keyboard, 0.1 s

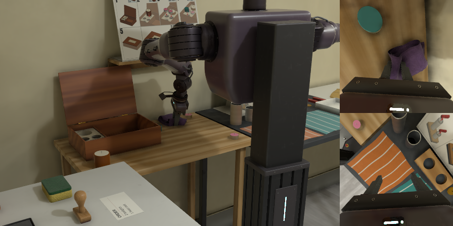R 519 464 1739, -21 98 1, 7 0 100, 81. L 17 607 1769, -17 95 28, -20 -31 93, 25. Camera 1426, 0 30 95, 100 1 0

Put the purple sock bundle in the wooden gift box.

R> s1 L> a1 w2 x10
